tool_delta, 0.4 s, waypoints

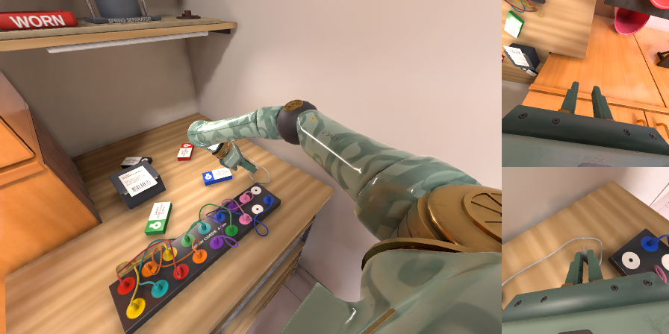R 5 448 505, 70 70 9, 27 -15 -95, 10. L -455 173 21, -33 87 37, -74 0 -67, 26. Base. Head -42 41. Camera 495, 0 66 75, 100 0 0

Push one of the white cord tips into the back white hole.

R515527471512496446490 L500500500500500500500 B500500500 E500500
